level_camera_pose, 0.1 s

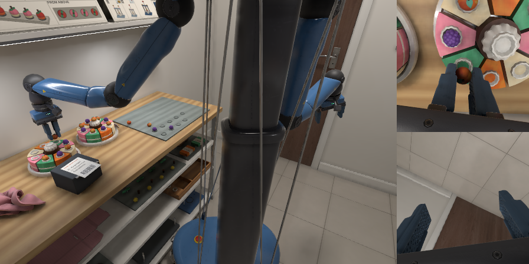R 632 508 1008, 28 93 23, -96 29 -1, 94. L -609 509 839, 0 100 0, -65 0 -76, 21. Base. Camera 603, 0 51 86, 100 0 0
R658627502528593523404529499094 L348627460500600500435500424021 B500500500

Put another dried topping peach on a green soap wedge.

L348631460500600500435500424016
